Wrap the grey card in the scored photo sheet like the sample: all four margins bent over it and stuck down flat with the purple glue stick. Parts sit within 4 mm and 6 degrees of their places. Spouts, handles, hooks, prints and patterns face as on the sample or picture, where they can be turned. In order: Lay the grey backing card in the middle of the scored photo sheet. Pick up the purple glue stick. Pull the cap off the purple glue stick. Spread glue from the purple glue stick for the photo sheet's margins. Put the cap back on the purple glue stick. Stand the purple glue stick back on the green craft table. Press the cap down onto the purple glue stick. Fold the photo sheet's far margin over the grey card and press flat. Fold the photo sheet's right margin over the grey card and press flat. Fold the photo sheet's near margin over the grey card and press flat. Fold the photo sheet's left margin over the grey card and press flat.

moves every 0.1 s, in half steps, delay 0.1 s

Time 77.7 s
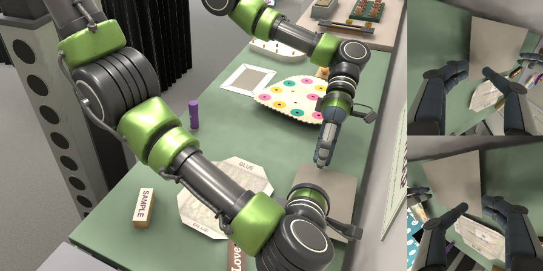C541 R547638349521586547465552422024t500479645i512520646m488520646e467570363 L565638389478586453465448422024t500522646i512480647m488480647e514569472

R505500516 L490500487
R502496516 L490496490
R496486511 L490484493
R485474506500502500500 L484474495500502500500
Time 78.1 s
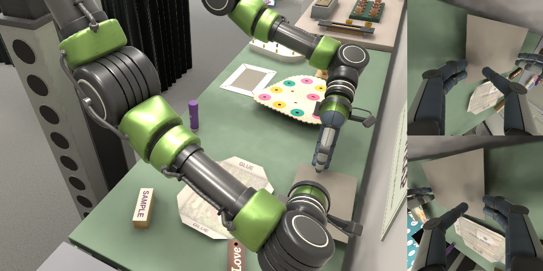C541 R547638351521586547465551422026t500479645i512522647m488522646e467570364 L564638387479586453465449422026t500522646i512478647m488478647e514569471

R455468504500508500500i500498500m500498500 L461468492500508500500m500502499
R423464500500514500500i500497500m500497500 L436464488498512501500i500503499
R394462499500516500500 L414462485498516501500m500503499
R387462500502516499500i500496500m500496500 L406462485498518501500
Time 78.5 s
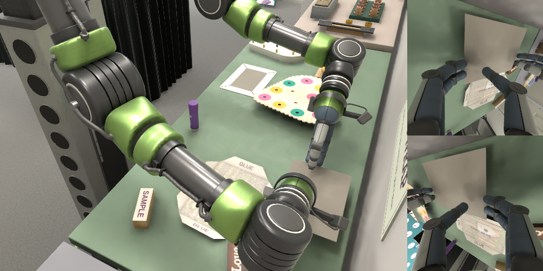C541 R537632350524586545460551424027t500479645i512523647m488523647e455577372 L556632385476586455460449424026t500522646i512478647m488478647e507573473

R400468500502514499500i500496499m500495499 L416468485500516500500i500504499m500504499
R424476502502512499500i500495499 L436476488498512501500
R456486501m500495499 L462486493498508501500m500505499
R480494503i500495499m500495499 L480492497i500505499
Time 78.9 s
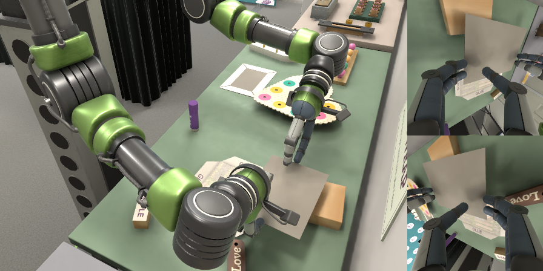C541 R524628350528586543455551427027t500479645i512522647m488522647e446580378 L545628383473586457455449427026t500522646i512478647m488478647e502575474

R494498505i500495498m500495499
Ri500495498m500494498 Lm500505499
Ri500494498 Lm500506499
Li500506498
Lm500506498
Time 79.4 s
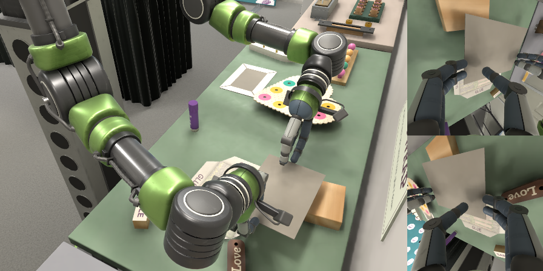C541 R522628350528586543454551427025t500479645i512521647m488521647e444581380 L544628383473586457454449427026t500522646i512478647m488478647e501575474

Lm500507498
Rm500494499 Li500506498
hold
Li500506499
Ri500494498
B496500500
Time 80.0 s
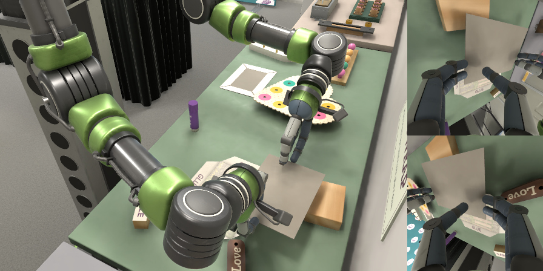C541 R522628350528586543454551427025t500479645i512521647m488521647e444581380 L544628383473586457454449427025t500522646i512479646m488479647e501575474

Rm500493498 Li500507498m500507498 B484500501
Ri500493498 B468500501
B454501502
B448501502
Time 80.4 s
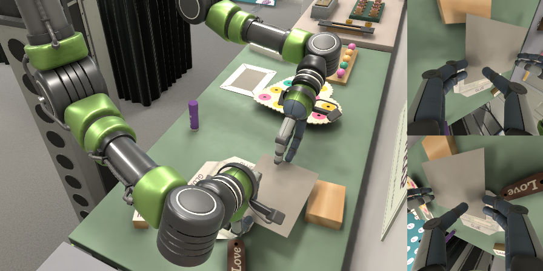C541 R518629352527586543454551427025t500479645i512521646m488521647e438581382 L539628385472586457455449427025t500522646i512479646m488479646e494576477

B450501502
Li500507499 B459501501
Lm500507499 B475500501
R517508500501500502500 B492500500
